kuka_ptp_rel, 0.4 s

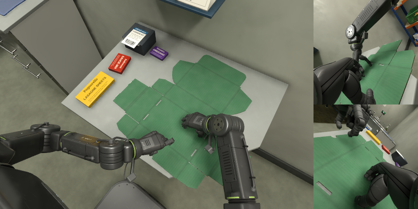R joints 47 27 -57 77 82 -68 -58, 521 -65 14, 1 1 -100, 0 100 1, 50, tips 13 8 104, 16 71 105, 4 69 105, -10 71 102, -23 73 92. L joints 17 26 -61 128 -10 -68 45, 393 -25 59, 30 -16 -94, -83 44 -34, 30, tips 13 -10 91, 13 -68 91, 5 -37 63, -8 -34 56, -18 -33 50. Torso joints 745. Base. Camera 267 -164 751, 32 34 -89, 61 -79 -8

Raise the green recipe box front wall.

R: GRIP(47.7)
L: PTP_REL {A1 -3.37, A2 -10.02, A3 -6.33, A4 -8.12, A5 -12.60, A6 3.24, A7 2.26}
L: GRIP(29.3)
